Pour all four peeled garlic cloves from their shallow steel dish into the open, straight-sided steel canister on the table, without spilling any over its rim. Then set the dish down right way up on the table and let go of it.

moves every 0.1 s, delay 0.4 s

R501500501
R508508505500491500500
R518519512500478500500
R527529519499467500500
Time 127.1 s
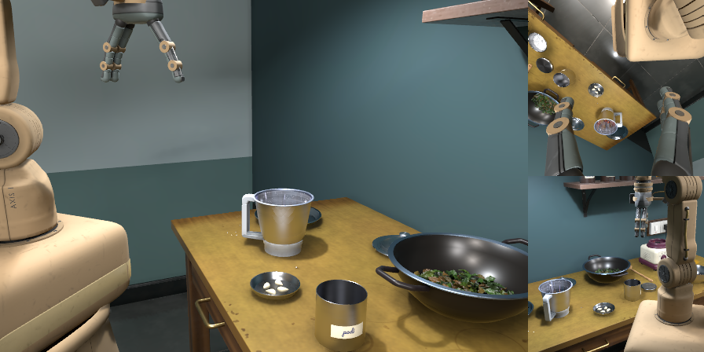C514 R455503415500600500408500538106t500437622i510562623m490562623e408466401

R533535522499459500500
R534538524500456500500
R534539524500455499500
R534540523500455499500
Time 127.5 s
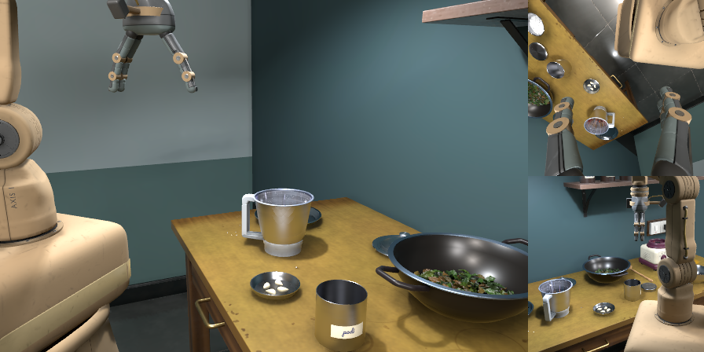C514 R460508418500600500401500517106t500437622i510562623m490562623e411466402

R534540523500455499500
R534541523501454498500
R533541523501454498500
R532542521500455498500
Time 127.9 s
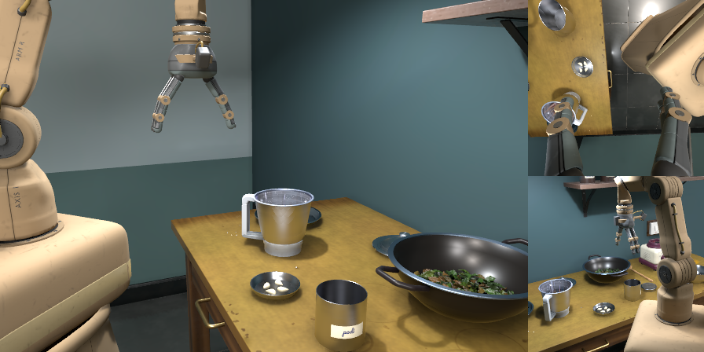C514 R474525428500600498412499453106t500437622i510562623m490562623e424468407

R531543521501455498500
R531543520501454498500
R530544519501454498500
R528546518501455499500
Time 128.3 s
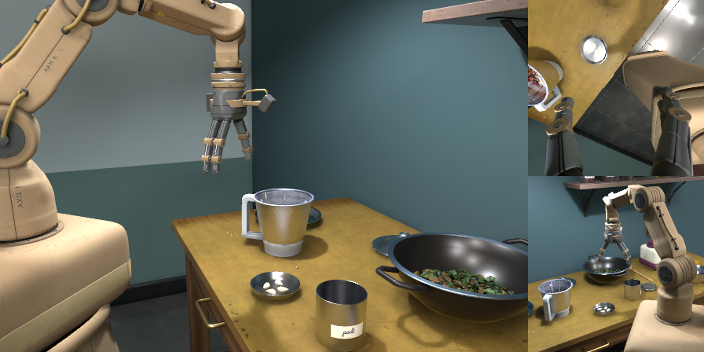C514 R488543438501600499461499408106t500437622i510562623m490562623e438476415

R526548516501455499500
R521548513502457498500
R515546508502460498500
R510535504501470498500
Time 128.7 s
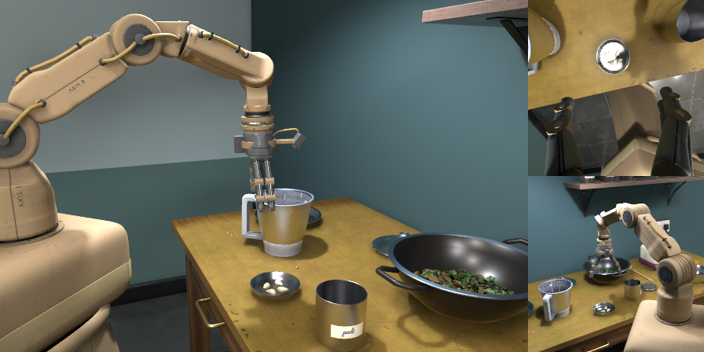C514 R501562446503600501527500404106t500437622i510562623m490562623e451490422

R505521501501482499500
R502510500501491500500
hold
hold
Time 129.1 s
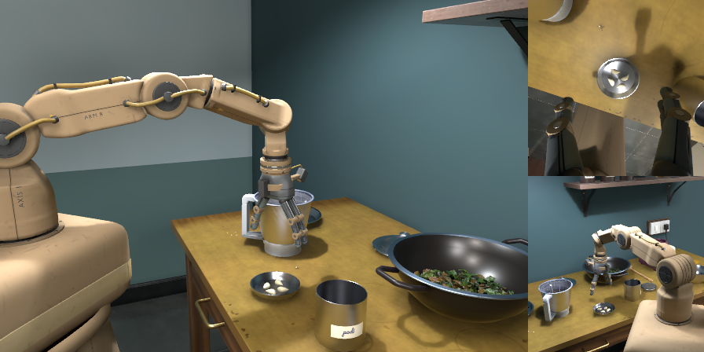C514 R508582450502600504578500437106t500437622i510562623m490562623e460511426

R500502500
R499513499
R498525498499500499500
R498532497
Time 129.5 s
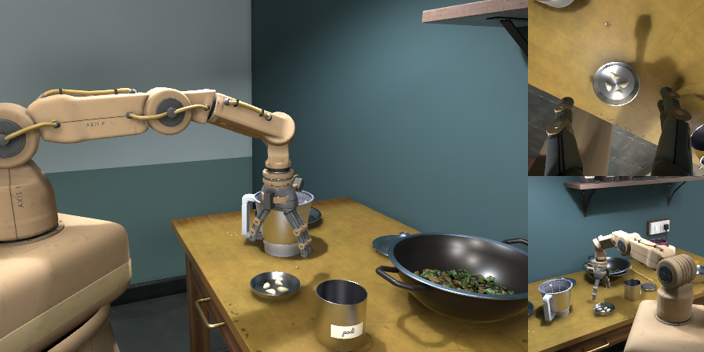C514 R509586450502600505585501447106t500437622i510562623m490562623e461517426

R498534496
R498531496
R498526497
R499519498
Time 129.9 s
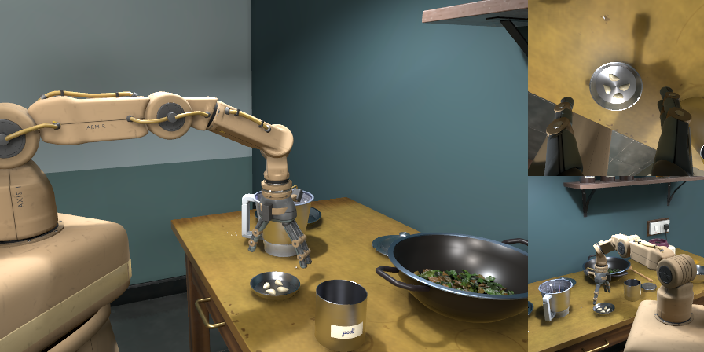C514 R508593450503600504585500447106t500437622i510562623m490562623e461519426

R500513499
R500507499
hold
hold
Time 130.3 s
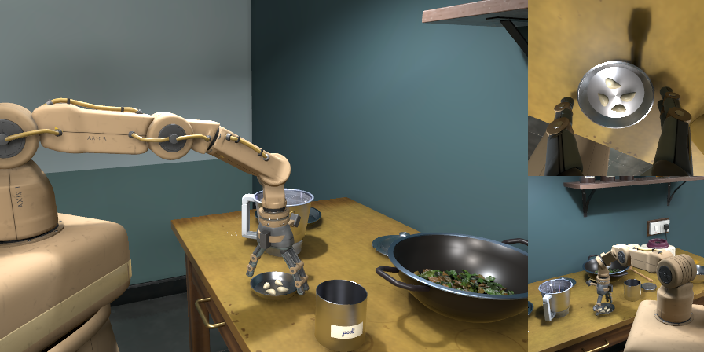C514 R507606448503600504585500447106t500437622i510562623m490562623e461528425

R500500501500501500500
hold
hold
Rt500503500i500497500m500497500
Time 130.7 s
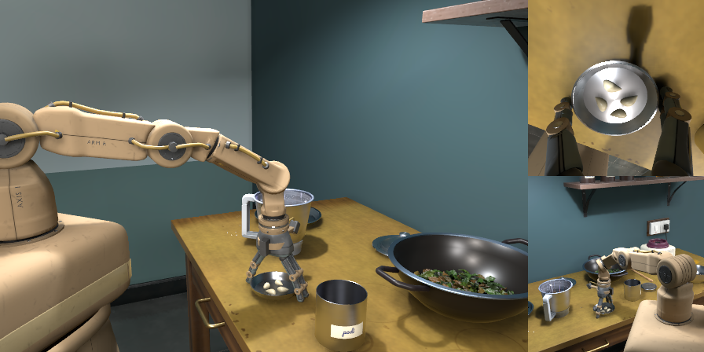C514 R507608448503600504584499447106t500436622i510562623m490562623e461531425

Rt500505500i500495500m500495500
Rt500505500m500495500
Rt500505500i500496500m500495500
Rt500504500i500496500m500495500
Rt500504500i500496500m500495500
Rt500503500i500496500m500495500
Rt500503500i500496500m500495500
Rt500503500i500496500m500495500
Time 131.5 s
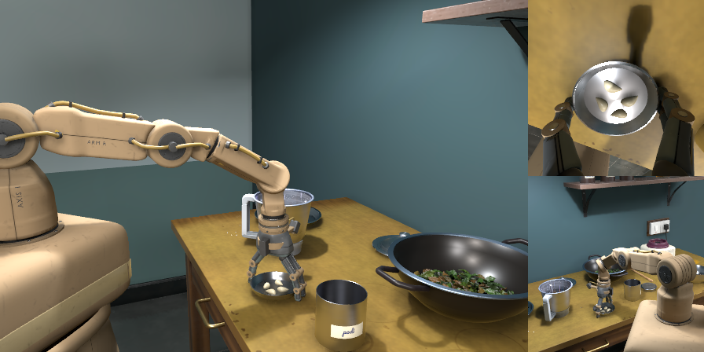C514 R507608448503600504584499446097t500443622i510555624m490555623e461531425

Rt500498500i500501500m500494500
Rt500501501i500499500m500498501
Rt500506502i500496501m500496501
Rt500513502i500492501m500494501
Rt500513502i500492501m500492501
R501498499t500513501i500491501m500490501
R502488499501500500500
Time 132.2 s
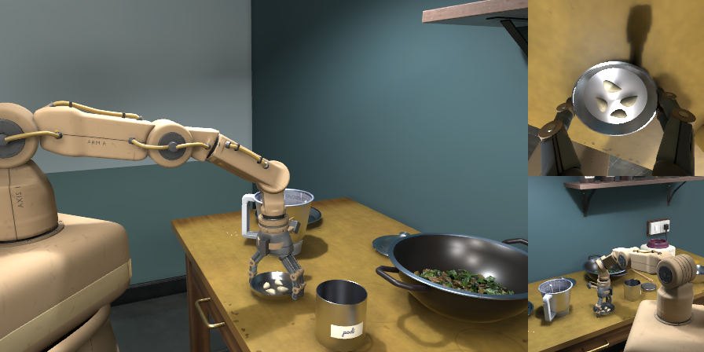C514 R507608448503600504584499446092t500445623i510552623m490551623e461531425

R505476497502500499500t500511501i500491501
R511466492505502497500
R518461486509505494500
R523463482513508491500
R526469480515508489500
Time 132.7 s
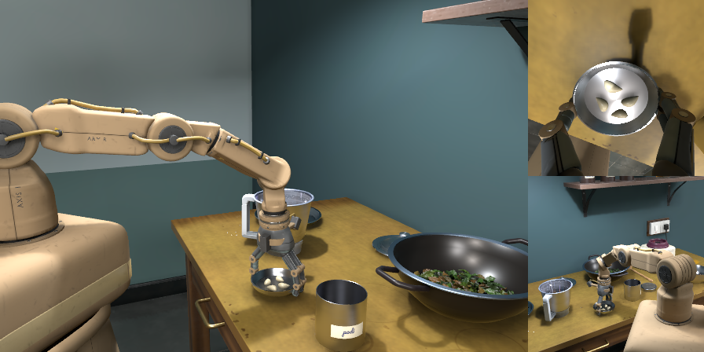C514 R508604448503600505584500446088t500448622i510550623m490550623e461528425

R528476479516508487500
R528481478516509486500
R528485478515509486500
R530487478514508486500
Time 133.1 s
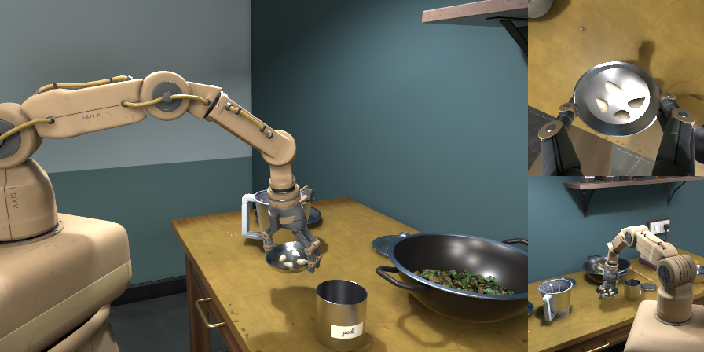C514 R516589442515597520579500439088t500447622i510550623m490549623e462511418

R534489477513508486500
R536492475512509486500
R534496476509507489500
R530498480506505492500
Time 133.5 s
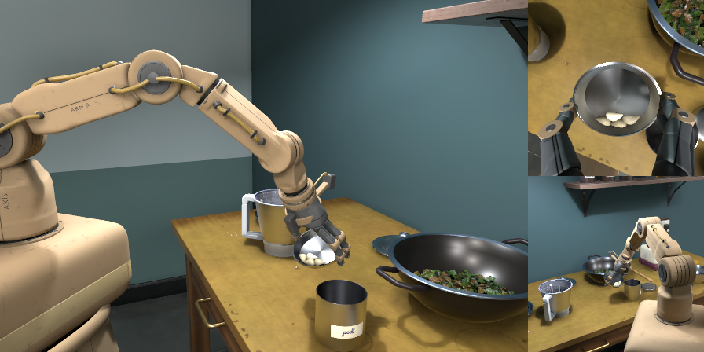C514 R529581432537585538571500429088t500447622i510550623m490549623e463504408

R519500489503503496500
R509501496
hold
R501500501
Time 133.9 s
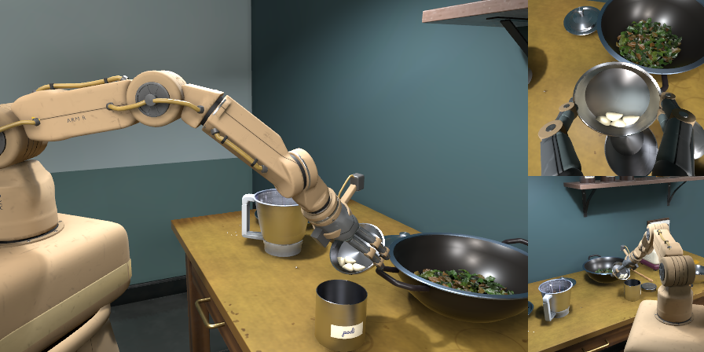C514 R544577421555570545563500422088t500447622i510550623m490549623e465511399

hold
hold
hold
hold
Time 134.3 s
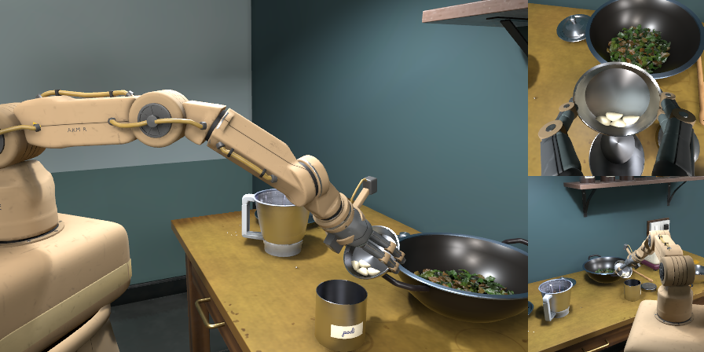C514 R547577419558568545561500421088t500447622i510550623m490549623e466517397

hold
R500500502
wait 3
R497500498504500498500
R494500497508500495500
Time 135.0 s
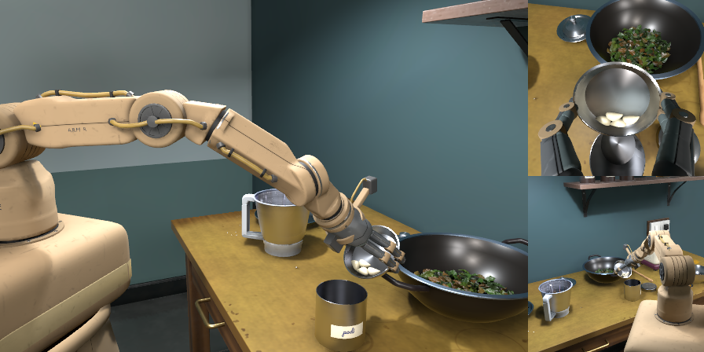C514 R548577419558568545561500421088t500447622i510550623m490549623e466517397

R492499495508500493500
R491500494507500491500
R490500494508500489500
R489500494510500487500
R490499494511500484500
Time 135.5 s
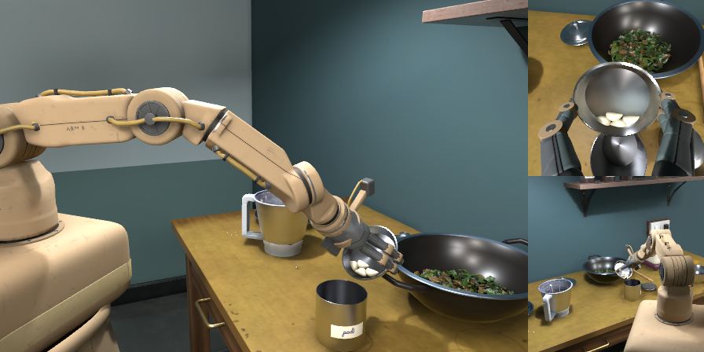C514 R546577419560563549561503421088t500447622i510550623m490549623e466516396

R492498494512500483500
R493498494512500482500
R493498495512500482500
R492498496512500483500
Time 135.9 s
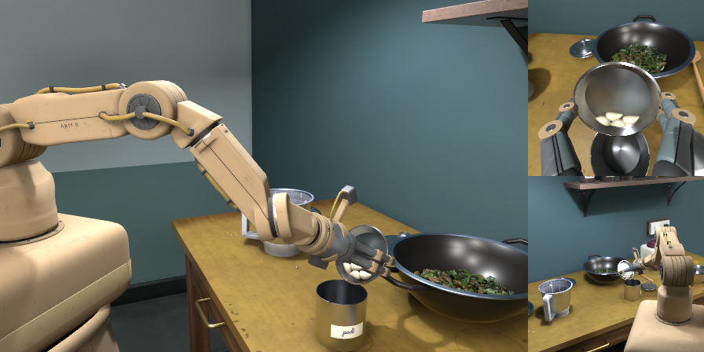C514 R542577416569546556562503421088t500447622i510550623m490549623e465514391

R493499496510500485500
R496500498506500491500
hold
hold
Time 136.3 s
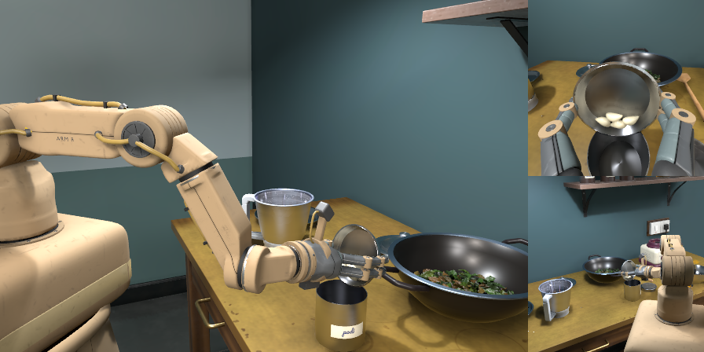C514 R539576413577516561562501422088t500447622i510550623m490549623e465523386

hold
hold
hold
hold
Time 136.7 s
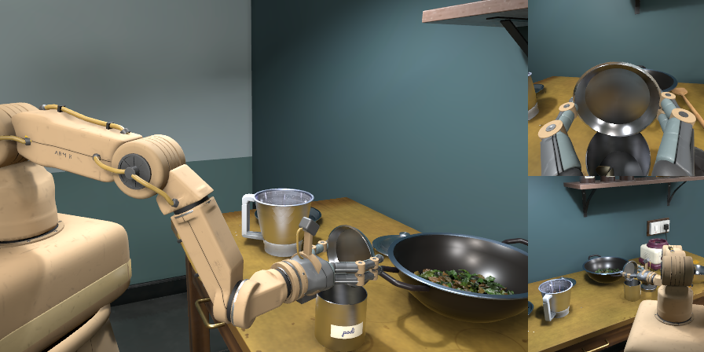C514 R537575411579499562562500421088t500447622i510550623m490549623e464532385

hold
hold
R493499511495500507500
R486499521490500514500
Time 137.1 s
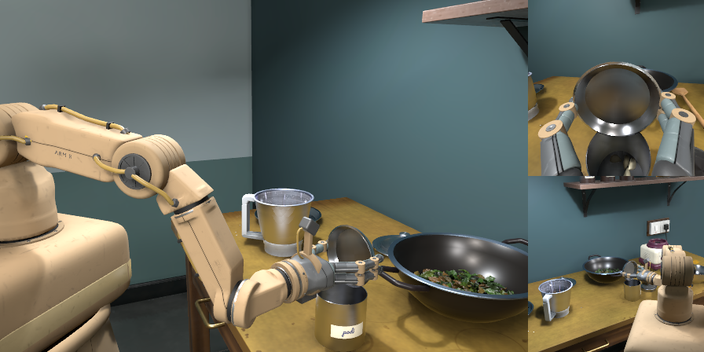C514 R537575412578499562562500422088t500447622i510550623m490549623e464532385

R482499525486500520500
R482500526483499524500
R482500524482499525500
R483501522482499525500
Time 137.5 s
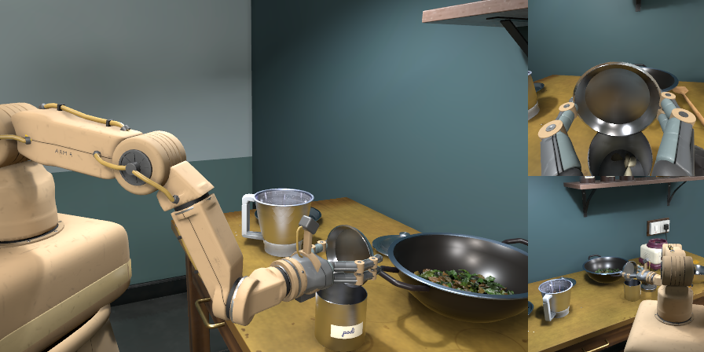C514 R536575413579504562562500421088t500447622i510550623m490549623e464527386

R485501519484499523500
R488501516485499520500
R491502513488500517500
R494502510490501513500
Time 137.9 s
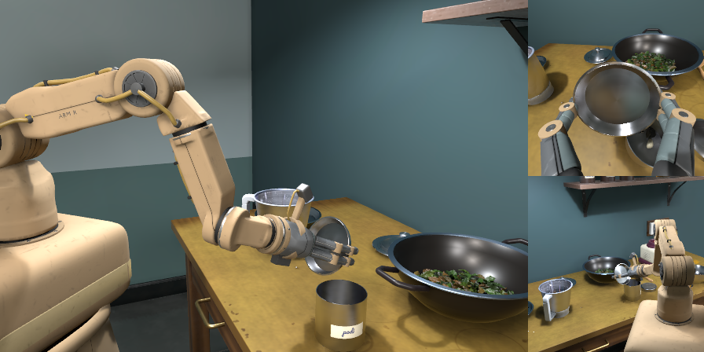C514 R528576424571543556562502421088t500447622i510550623m490549623e463504395

R495501508492500510500
R495501507494500509500
R494502507494500510500
R494503508494500510500
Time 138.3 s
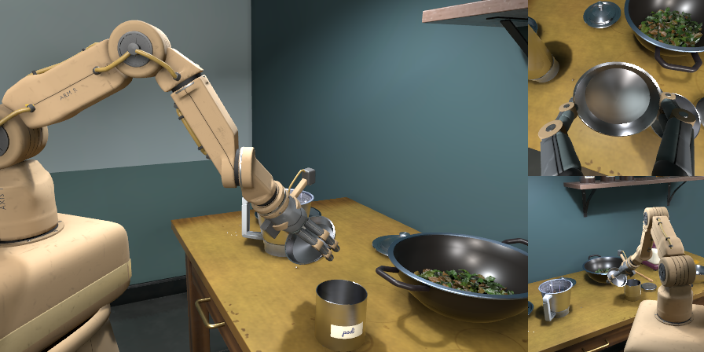C514 R522577431552573544561504421088t500447622i510550623m490549623e459494404

R493503510493500511500
R492504511491500513500
R490507514488500516500
R487510517485500519500
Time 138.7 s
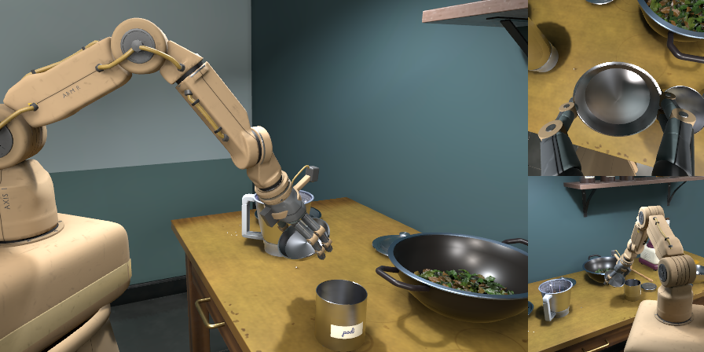C514 R519577434541584536561504421088t500447622i510550623m490549623e458494408

R487514517485500519500
R487520517488501516500
R486532517493501509500
R487543516498500503500
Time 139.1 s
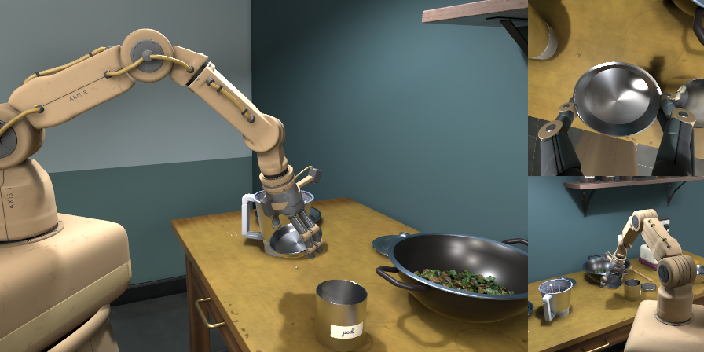C514 R515580439523594524560505420088t500447622i510550623m490549623e459498414

R492544511
R497537505
R500526502
R501517500
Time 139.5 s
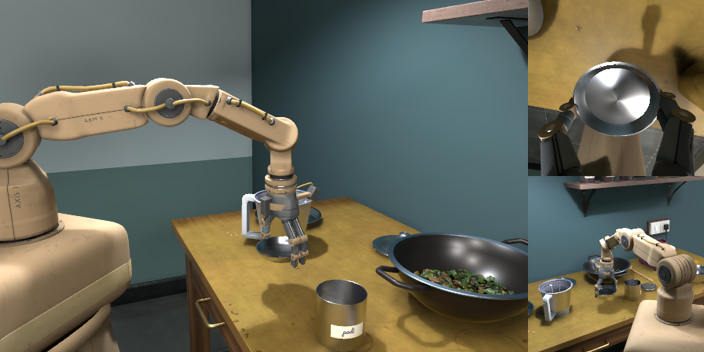C514 R509589446502600506558504419088t500447622i510550623m490549623e462515423

R501508500
hold
hold
Rt500508501i500494501m500494501
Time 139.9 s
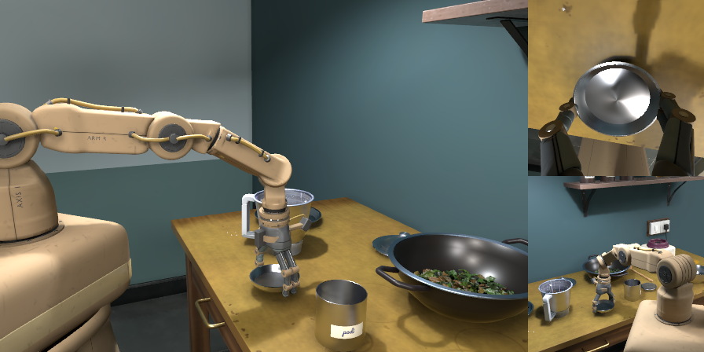C514 R507606449501600507558505419088t500447622i510550623m490549623e461529425

Rt500503501i500498501m500498501
R500499500t500499500i500501500m500501500
Rt500499500i500501500
Rt500499500i500502500m500502500
R501498501t500498500i500502500m500502500
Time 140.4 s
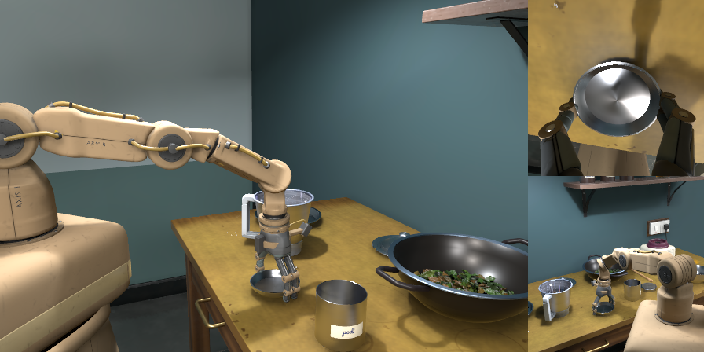C514 R507607449501600507558505419088t500447622i510550623m490549623e461531425

R501488501t500495500i500506500m500507500
R500476500t500491500i500510500m500511500
R500463500t500493500
R500454500
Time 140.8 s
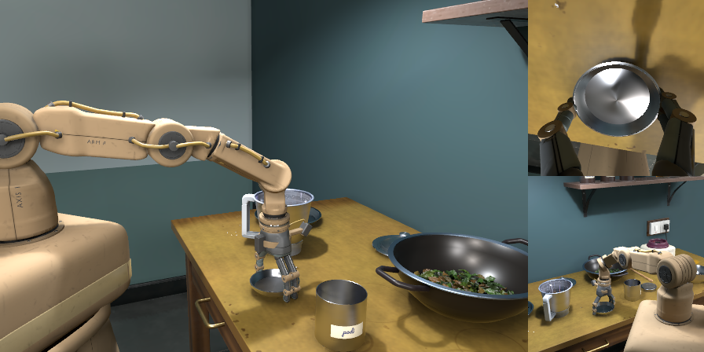C514 R507607449501600507558505419092t500445622i510552623m490551623e461530425

R500452500
R500457500
R500475500
R500492500t500501500
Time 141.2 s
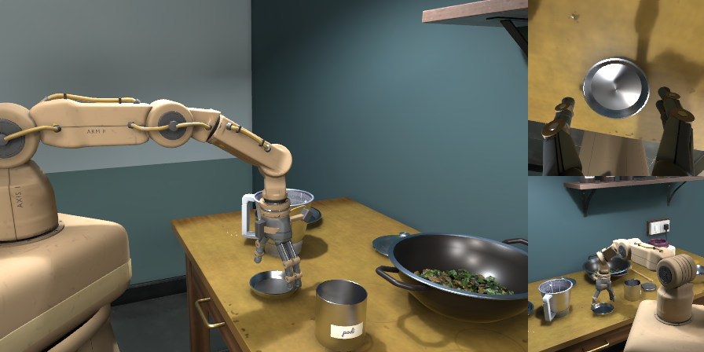C514 R507597449502600507558505419106t500437622i510562623m490562623e461520425

hold
hold
hold
hold
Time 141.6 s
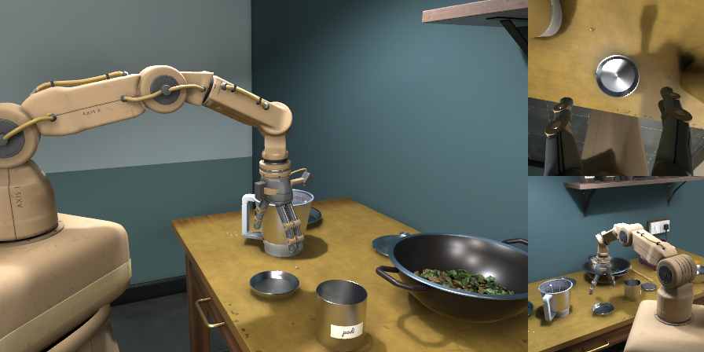C514 R507580449502600507558505419106t500436622i510563623m490563623e460509424

hold
R500501500
hold
hold
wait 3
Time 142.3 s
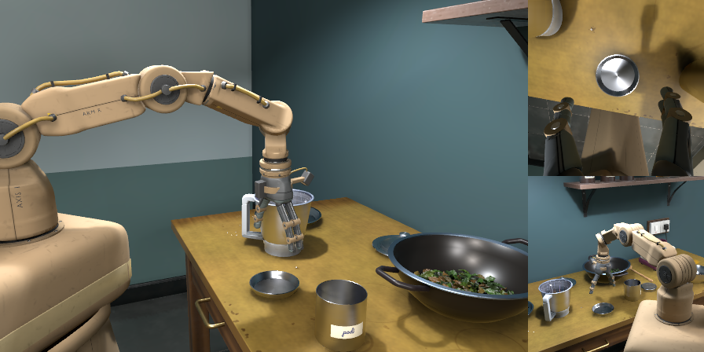C514 R507580449501600507559505419106t500437622i510563623m490563623e460509424

hold
hold
hold
hold
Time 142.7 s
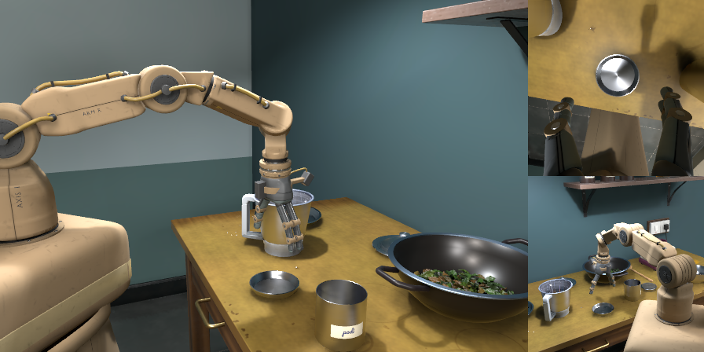C514 R507580449501600507558505419106t500437622i510563623m490563623e460509424

hold
hold
hold
hold
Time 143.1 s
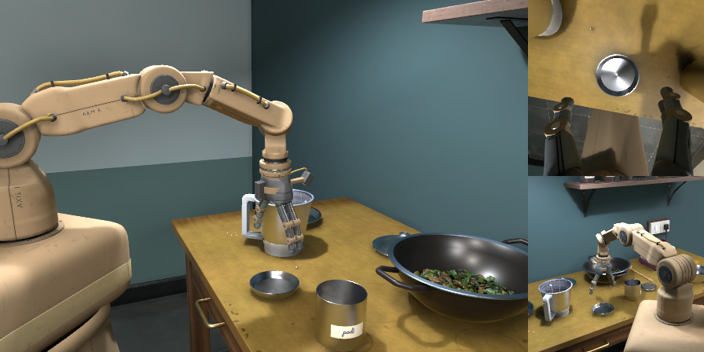C514 R507580449501600507558505419106t500437622i510563623m490563623e460509424

done
